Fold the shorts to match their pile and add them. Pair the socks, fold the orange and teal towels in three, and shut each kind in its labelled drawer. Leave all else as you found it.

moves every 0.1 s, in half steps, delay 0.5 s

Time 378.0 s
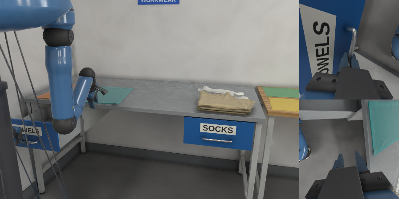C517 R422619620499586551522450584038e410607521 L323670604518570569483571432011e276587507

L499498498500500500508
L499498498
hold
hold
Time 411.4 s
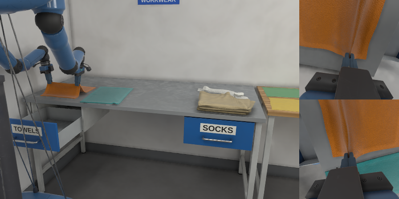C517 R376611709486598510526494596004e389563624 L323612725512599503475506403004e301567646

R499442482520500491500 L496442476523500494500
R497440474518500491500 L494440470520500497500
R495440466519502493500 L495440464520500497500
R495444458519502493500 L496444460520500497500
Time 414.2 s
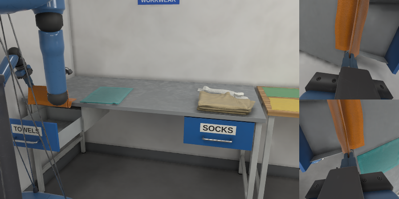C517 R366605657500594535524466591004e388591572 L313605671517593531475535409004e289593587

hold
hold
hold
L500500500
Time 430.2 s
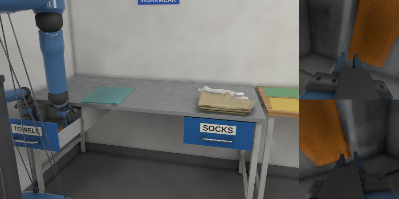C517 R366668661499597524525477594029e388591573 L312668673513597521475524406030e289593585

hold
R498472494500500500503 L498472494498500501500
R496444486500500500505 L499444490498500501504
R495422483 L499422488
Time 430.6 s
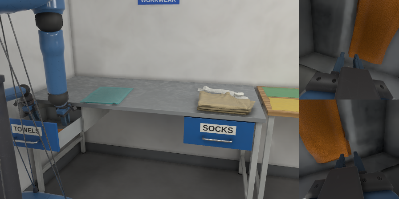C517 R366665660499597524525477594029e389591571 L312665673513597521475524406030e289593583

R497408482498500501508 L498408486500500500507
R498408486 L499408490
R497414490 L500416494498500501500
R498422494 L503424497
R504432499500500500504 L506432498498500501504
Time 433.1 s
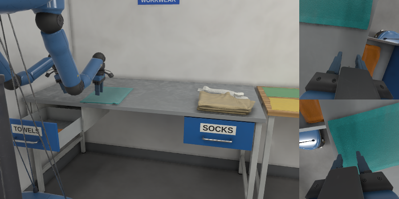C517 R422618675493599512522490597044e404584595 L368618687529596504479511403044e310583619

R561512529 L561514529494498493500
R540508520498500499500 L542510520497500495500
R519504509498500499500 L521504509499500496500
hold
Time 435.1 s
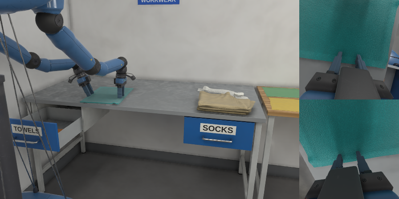C517 R452629691495600501519500598044e422563618 L400628701540591493482500402044e330559642

R499504498 L502502499
R499506498 L502504499
R500508500 L502506499
R498506501 L504506499
R498508501
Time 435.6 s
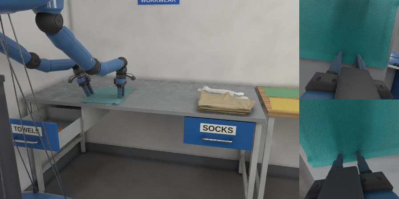C517 R453629691495600501519500598044e422563618 L400628701540591493482500402044e330559642

R500508500500500500494 L501506498500500500494
R500508500
L502508499
hold
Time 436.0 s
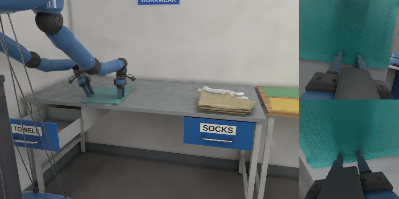C517 R453630691495600501519500598044e422562618 L400629701540591493482500402044e331558642

hold
hold
R499508498499500502494 L500510500498500501494
hold
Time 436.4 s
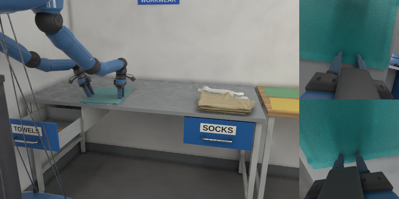C517 R452630691496600501519499598038e422562619 L400629701540591493482501402044e331557642

R500510500
R500510500500500500500
R500508500500500500494 L499510498500500500495
hold
R500510500
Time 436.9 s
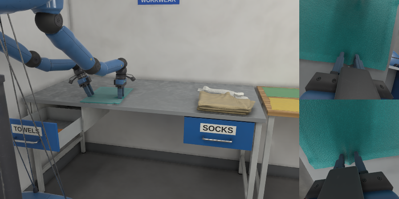C517 R452630691495600501519499598033e422562619 L401629701540591493482501402032e332556643

hold
R500508500500500500495 L499512498498500501494
hold
L499512498501500502500
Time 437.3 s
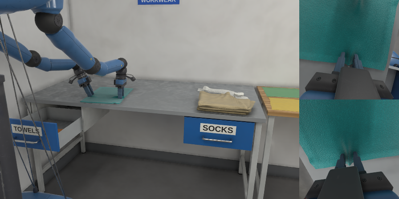C517 R452630691495600502519499598026e422562619 L401629701540591493482500402027e332556643

hold
hold
R499510498
hold
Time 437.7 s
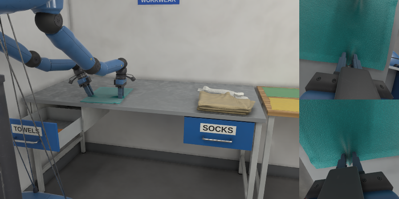C517 R452630691495600502519499598022e422562619 L401629701541591493482500402021e332556643

hold
hold
hold
hold
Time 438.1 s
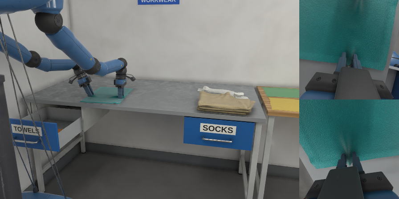C517 R452630691496600502519499598022e422562619 L401629701540591493482501402021e332557643

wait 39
R500510500499500502494 L499514498498500501494
hold
L499512498
hold
hold
hold
R499510498498500501494 L499514498500500500494
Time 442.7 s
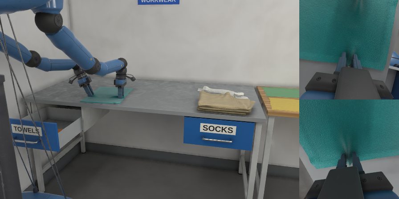C517 R452630691495600502519499598022e422562619 L401629701540591493482500402021e332556643

hold
hold
hold
R500510500500500500495 L499512498499500502495
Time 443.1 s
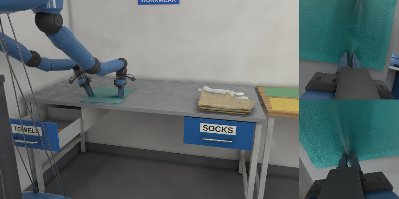C517 R452630691495600502519499598016e422562619 L401629701540591493482500402015e332556643

R500510500500500500495 L499514498499500502495
hold
hold
R500512500
R500512500499500502490 L499514498498500501490
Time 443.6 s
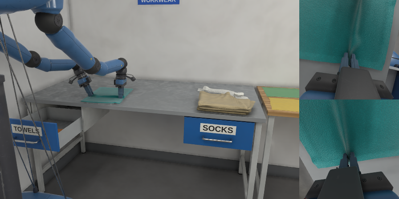C517 R452630691495600501519500598010e422562619 L401629701541591493482501402010e331557643

R500510500
hold
hold
hold
hold
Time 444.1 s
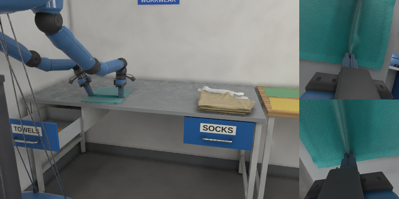C517 R452630691496600502519499598005e422562619 L401629701540591493482501402004e332556643

hold
hold
hold
R500506500 L499508498
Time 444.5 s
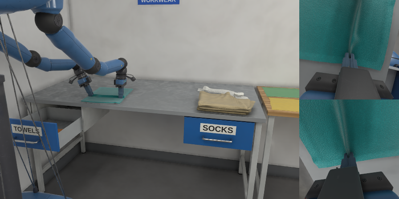C517 R452630691495600501519499598004e422562619 L401629701540591493482501402004e332556643

R500494500e498486499 L499496498e500482500
R500476500e498466501 L500478500e501462502
R500458500e498458501 L498458499e500458500
R498448499e498460499 L497448497e497462497
R498448499e498460499 L497450497e499460498
R499456498e500460500 L499458498e500458500
R500462500e500460500 L500462500e501458502
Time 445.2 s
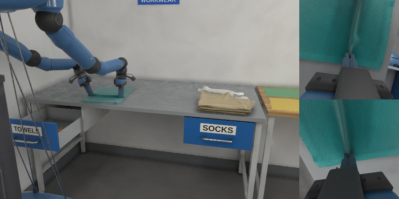C517 R452629691495600501519500598004e422561618 L401628701540591493482500402004e332555643

R500464500e500460500 L501464502e501458502
R500472500e501458502 L500472500e503454503
Re501472502 L499486498e503466503
hold
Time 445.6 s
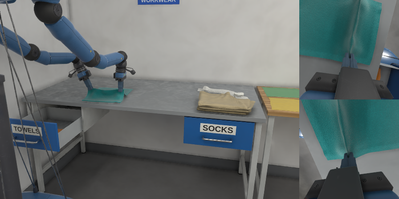C517 R452618691495600501519500598004e422552618 L401617701540591493482500402004e331547642

hold
R500498500
hold
hold
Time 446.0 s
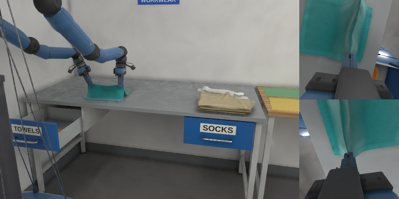C517 R452611691494600501519500598004e422543618 L401611701540591493482500402004e332537643

hold
R498480499506500498500 L496480499504502501500
R495460497512502497500 L494462500511502503500
R488444495516502498500 L487446497518502504500
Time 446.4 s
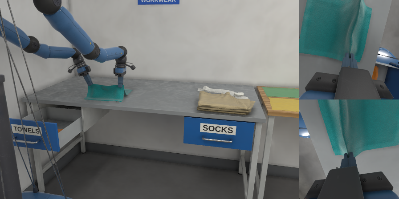C517 R452611691495600501519500598004e422542619 L401610701540591493482500402004e332536643

R482432494518502497500 L481434499522502505500
R478428493520502497500 L477432498524500504500
R474432494522502498500 L475434498522500505500
R470436495520502499500 L471436499522502507500
R465438495518502499500 L467438500520502507500
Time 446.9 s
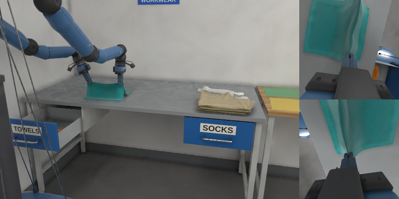C517 R452607691496600506519495598004e420546615 L400606701539592496481504402004e330540640

R460436496518500499500 L461438500519500508500
R453434496519500501500 L455434501519500508500
R447438495517502502500 L449438501519500508500
R443444494517502502500 L445442502520500505500
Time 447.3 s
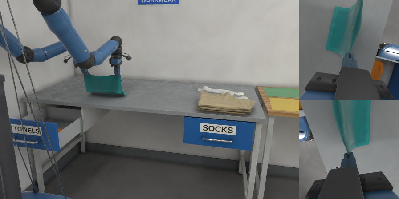C517 R448594690498598519520482596004e416554607 L396594701536593510481518404004e326550632

R441454495516502500500 L442454501520498505500
R439466495516502500500 L440464501519498508500
R437476496513502501500 L438478500514500507500
R436486494508502498500 L437488496509500504500
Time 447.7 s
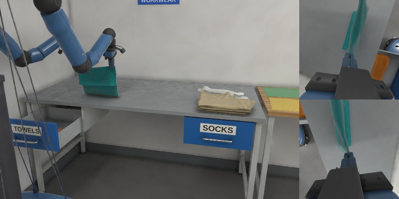C517 R438577689499594534521467592004e412558602 L387577701531592526479533408003e323554628

R432494493505502497500 L434492494505498503500
R428496492503500497500 L428494494505498503500
R426494493503500497500 L426496493505498503500
R423494491503502497500 L425496489
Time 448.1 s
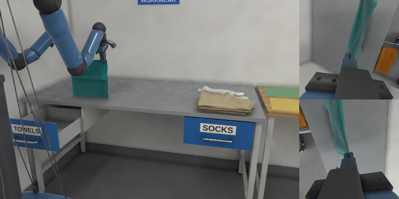C517 R425567688499589546522456587004e406561599 L374567701527588539477545413003e318558624

R425496489503502497500 L426496486504498501500
R428498484503502497500 L426496484505498503500
R430498479503500497500 L429498481505498503500
R434498476504500499500 L432498477504500501500
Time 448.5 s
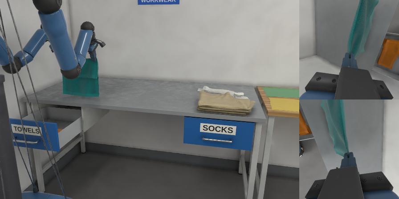C517 R410565686502587549522452585004e399564595 L359565700524587543477549416003e311562620

R432500468506500498500 L432500468504500499500
R428500463506500498500 L430500462504500499500
R433502458504500499500 L433502458506500500500
R442504453504500499500 L443504455
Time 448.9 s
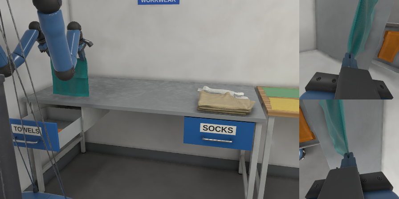C517 R393564683504586551522449583004e392565592 L342564697522586546477551417003e303566615

R460512449502500499500 L460512449
R476522446496500501500 L474522447496500501500
R487542458491500504500 L485540458490500503500
R493558475487500505500 L493558473486500504500
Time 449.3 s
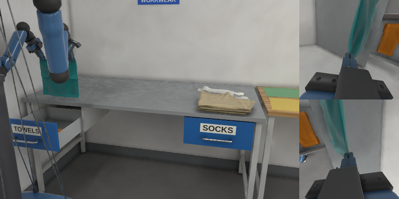C517 R378564677506584554522446582004e387567586 L327564691523584549478553418003e296569606

R499566488485500504500 L499568488485500504500
R499568496483500505500 L499568498483500505500
R500570500481500505500 L498570501481500507500
R501572502481500505500 L501572502481500507500
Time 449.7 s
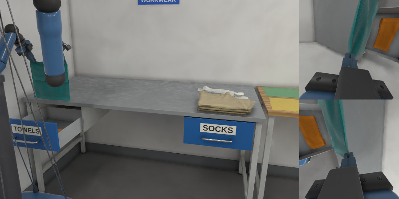C517 R369566667506584554521446581004e386570577 L317566681523584550478554419003e291572593

R503576505481500505500 L502576506481500505500
R504576509481500505500 L502576508483500505500
R503562510485500504500 L503562510486500504500
R502544508490500503500 L502544508490500503500
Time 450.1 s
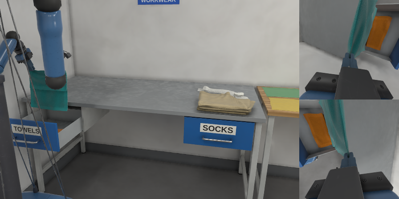C517 R367581662503590543523457587004e388571572 L316581676520590539476543413003e290572588

R501522502 L501522504494500502500
R500504500
hold
hold
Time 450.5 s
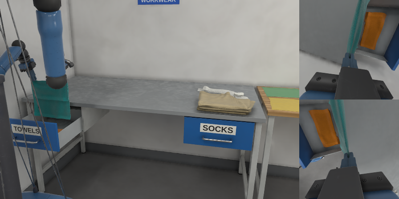C517 R368598663500595530524471593004e388571574 L316598677516595526475529408003e290572590

R500500500498500501500
R500500500
hold
hold
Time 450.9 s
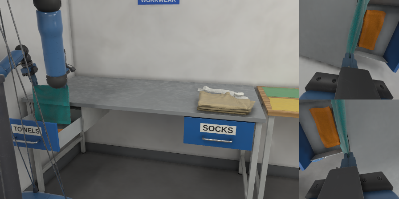C517 R368604664499597526525475594004e388570575 L316604678515597521474524407003e290572592

hold
hold
hold
hold
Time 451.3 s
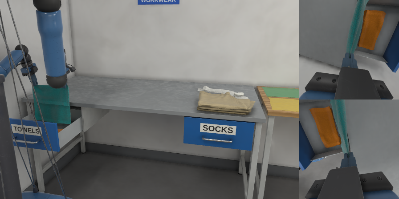C517 R368604664498597525525476594004e388570575 L316604678515597521474525407003e290572592

hold
hold
hold
hold
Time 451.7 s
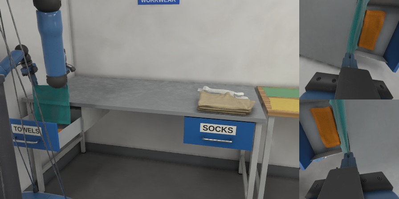C517 R368604664498597525525476594004e388570575 L316604678515597521474525407003e290572592

R501510496497500503500 L501510496496498501500
R500520492 L500522492494498502500
R498530486494500502500 L498532486494500502500
R497536480492500502500 L496538478494500502500
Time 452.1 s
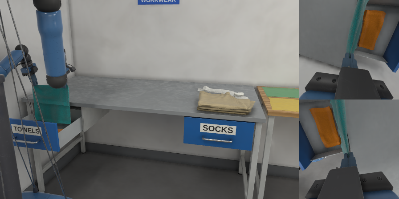C517 R368604664499597525525476594004e388570575 L316604678515597521474525407003e290572592

R495534472493500504500 L495536472494498502500
R491530467 L493532467494498502500
R491530465496500501500 L490530463494500502500
R490530463494500502500 L490528463
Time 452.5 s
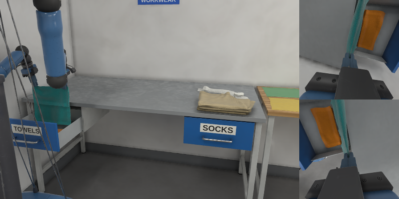C517 R368607663497597524525477594004e389570574 L317606677514597520475523406003e290572591

R490530463494500502500 L490530463496500501500
R491530465496500501500 L491530465494500502500
R491530465496500501500 L491530467
R491530465496500501500 L491532467496500501500
